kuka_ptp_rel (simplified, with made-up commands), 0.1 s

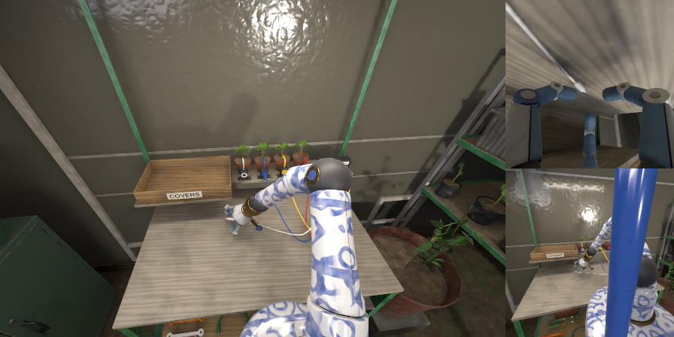R joints 16 51 32 107 20 4 -132, 594 173 48, 36 43 -83, -43 86 26, 41, tips 0 -28 133, 25 14 132, -25 14 132. Torso joints 578. Base. Camera 26 142 795, 78 -8 -62, -10 -99 0

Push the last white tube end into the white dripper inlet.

PTP_REL {A1 0.21, A2 1.90, A3 0.40, A4 -0.71, A5 -0.84, A6 -1.76, A7 -0.64}
GRIP(37.5)
SET_thumb({thumb_x 0.0, thumb_y 3.1, thumb_z 0.0})
SET_index({index_x -2.7, index_y -1.2, index_z -0.2})
SET_middle({middle_x 2.1, middle_y -0.8, middle_z -0.4})
